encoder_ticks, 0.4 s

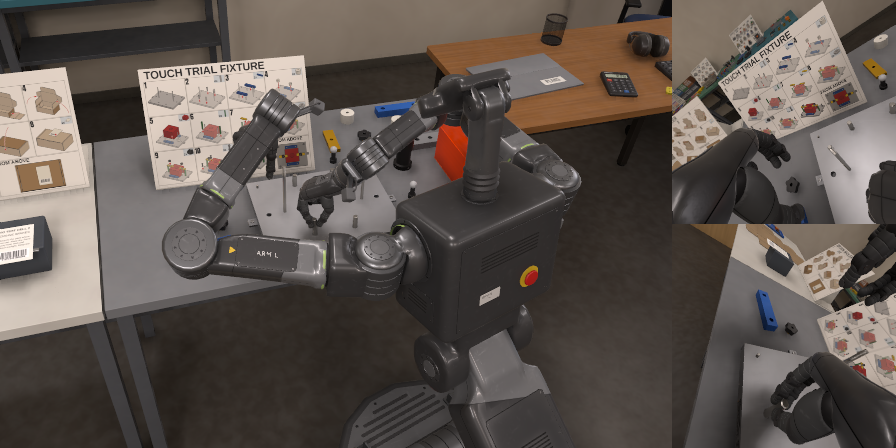R joints 106 5 -93 112 59 -69 70, 385 155 62, 2 3 -100, 71 71 3, 3, tips 15 36 124, 24 52 126, 6 54 125, -10 43 56, -22 42 51. L joints 105 60 -62 121 78 -98 56, 459 247 211, 0 0 -100, -100 1 0, 53, tips 14 -13 125, 24 -81 126, 6 -80 125, -10 -40 66, -21 -39 60. Torso joints 186. Base. Camera -594 756 1084, 62 -42 -67, -53 -85 4
3252,2104,993,3318,2720,1266,2843,3,15,36,124,24,52,126,6,54,125,-10,43,56,-22,42,51,3247,2734,1343,3428,2933,932,2685,53,14,-13,125,24,-81,126,6,-80,125,-10,-40,66,-21,-39,60,186,0,0,2048

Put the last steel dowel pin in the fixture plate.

3238,2104,981,3319,2701,1271,2849,0,15,43,121,23,48,124,6,51,124,-10,43,56,-22,42,51,3247,2734,1343,3428,2933,932,2685,53,15,-13,125,24,-81,126,6,-81,125,-10,-40,66,-21,-39,59,186,0,0,2048
